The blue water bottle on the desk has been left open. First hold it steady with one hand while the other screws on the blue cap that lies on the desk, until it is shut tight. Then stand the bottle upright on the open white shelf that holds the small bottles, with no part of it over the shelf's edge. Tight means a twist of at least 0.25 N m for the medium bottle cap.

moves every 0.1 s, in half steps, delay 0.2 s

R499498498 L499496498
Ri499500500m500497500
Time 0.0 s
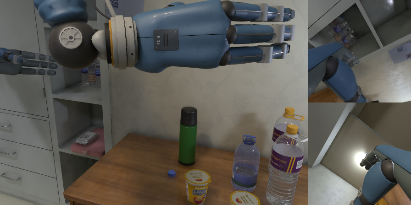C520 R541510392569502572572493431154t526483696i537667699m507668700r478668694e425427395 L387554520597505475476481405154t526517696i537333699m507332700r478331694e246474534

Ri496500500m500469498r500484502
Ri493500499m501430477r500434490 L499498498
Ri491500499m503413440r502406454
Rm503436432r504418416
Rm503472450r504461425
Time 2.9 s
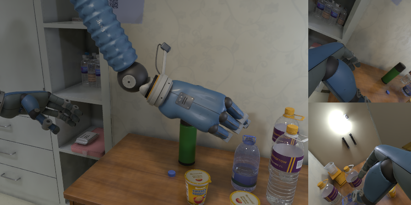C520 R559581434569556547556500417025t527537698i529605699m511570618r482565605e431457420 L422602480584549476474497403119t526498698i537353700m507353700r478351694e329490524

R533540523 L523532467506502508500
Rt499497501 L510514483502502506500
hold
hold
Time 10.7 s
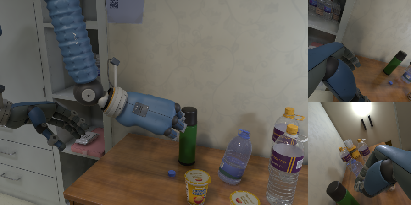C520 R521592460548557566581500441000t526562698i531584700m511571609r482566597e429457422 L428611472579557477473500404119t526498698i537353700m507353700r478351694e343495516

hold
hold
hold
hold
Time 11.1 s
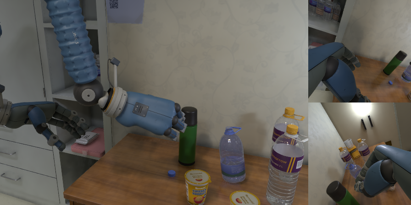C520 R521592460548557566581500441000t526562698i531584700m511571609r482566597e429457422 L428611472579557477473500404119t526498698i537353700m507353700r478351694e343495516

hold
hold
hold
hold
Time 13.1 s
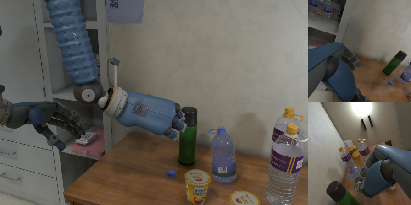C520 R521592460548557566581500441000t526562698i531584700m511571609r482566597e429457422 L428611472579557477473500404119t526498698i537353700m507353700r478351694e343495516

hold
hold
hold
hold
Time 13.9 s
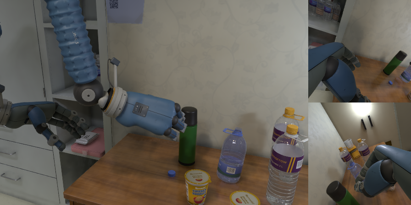C520 R521592460548557566581500441000t526562698i531584700m511571609r482566597e429457422 L428611472579557477473500404119t526498698i537353700m507353700r478351694e343495516

hold
hold
hold
hold
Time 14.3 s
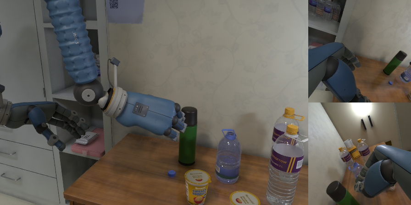C520 R521592460548557566581500441000t526562697i531584700m511571609r482566597e429457422 L428611472579557477473500404119t526498698i537353700m507353700r478351694e343495516

hold
hold
hold
hold
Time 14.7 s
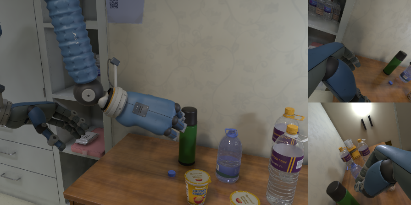C520 R521592460548557566581500441000t526562697i531584700m511571609r482566597e429457422 L428611472579557477473500404119t526498698i537353700m507353700r478351694e343495516

hold
hold
hold
hold
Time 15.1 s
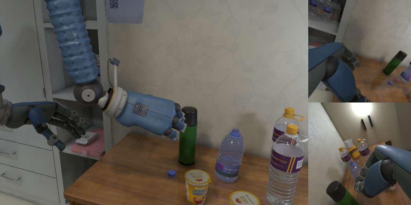C520 R521592460548557566581500441000t526562697i531584700m511571609r482566597e429457422 L428611472579557477473500404119t526498698i537353700m507353700r478351694e343495516

Rt500503500
hold
hold
hold
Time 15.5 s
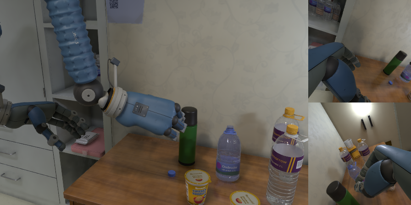C520 R521592460548557566581500441000t526561697i531584700m511571609r482566597e429457422 L428611472579557477473500404119t526498698i537353700m507353700r478351694e343495516

hold
hold
hold
hold
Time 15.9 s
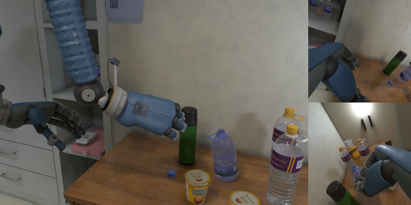C520 R521592460548557566581500441000t526562698i531584700m511571609r482566597e429457422 L428611472579557477473500404119t526498698i537353700m507353700r478351694e343495516

hold
hold
hold
hold
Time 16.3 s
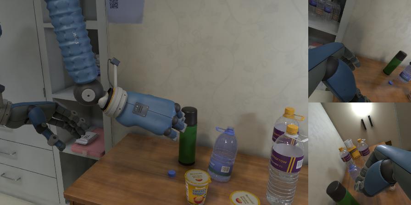C520 R521592460548557566581500441000t526562698i531584700m511571609r482566597e429457422 L428611472579557477473500404119t526498698i537353700m507353700r478351694e343495516

hold
hold
hold
hold
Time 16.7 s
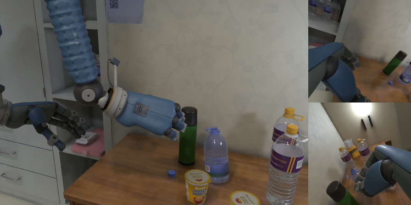C520 R521592460548557566581500441000t526562698i531584700m511571609r482566597e429457422 L428611472579557477473500404119t526498698i537353700m507353700r478351694e343495516

hold
hold
hold
hold
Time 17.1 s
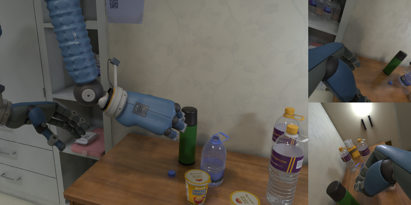C520 R521592460548557566581500441000t526562698i531584700m511571609r482566597e429457422 L428611472579557477473500404119t526498698i537353700m507353700r478351694e343495516

hold
hold
hold
hold
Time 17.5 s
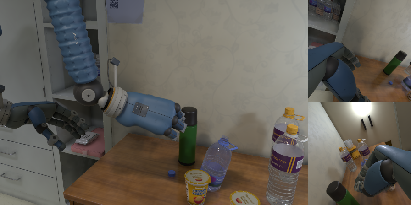C520 R521592460548557566581500441000t526562698i531584700m511571609r482566597e429457422 L428611472579557477473500404119t526498698i537353700m507353700r478351694e343495516

hold
hold
hold
hold
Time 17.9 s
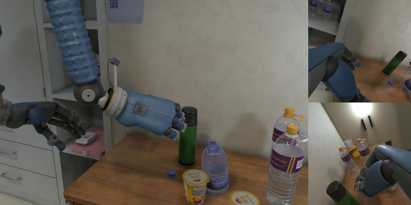C520 R521592460548557566581500441000t526562698i531584700m511571609r482566597e429457422 L428611472579557477473500404119t526498698i537353700m507353700r478351694e343495516

hold
hold
hold
hold
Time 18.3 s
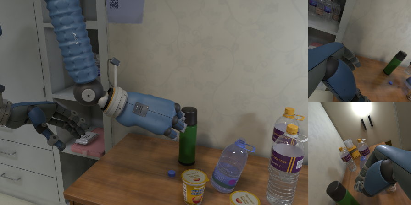C520 R521592460548557566581500441000t526562698i531584700m511571609r482566597e429457422 L428611472579557477473500404119t526498698i537353700m507353700r478351694e343495516

hold
hold
hold
hold
